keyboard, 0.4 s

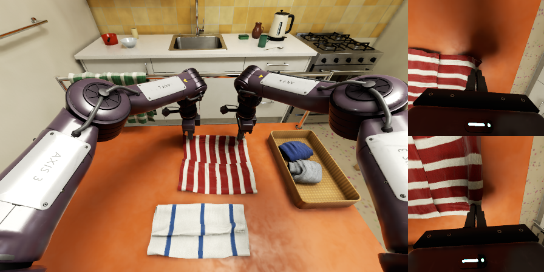R 163 518 497, 0 100 3, -1 -3 100, 2. L -60 520 500, 0 100 2, 0 -2 100, 2. Base. Head 0 46. Camera 1411, 0 72 69, 100 0 0

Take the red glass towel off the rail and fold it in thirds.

R> r34 s24 i3 z2 L> r33 s23 i3 z2
